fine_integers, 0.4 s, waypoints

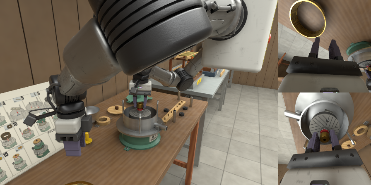R 335 141 178, 0 0 -100, 88 48 0, 32. L 306 521 190, -1 0 -100, 53 -85 0, 30. Base. Camera -71 789 505, 50 -79 -34, -84 -54 1
33502,14147,17792,16059,26992,49,3223,30576,52124,18951,-30197,-8632,85,2981,0,0,0

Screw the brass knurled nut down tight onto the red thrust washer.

33502,14127,17790,13468,28398,92,3930,30535,52146,18958,-30198,-8664,100,2981,-10,4,-1
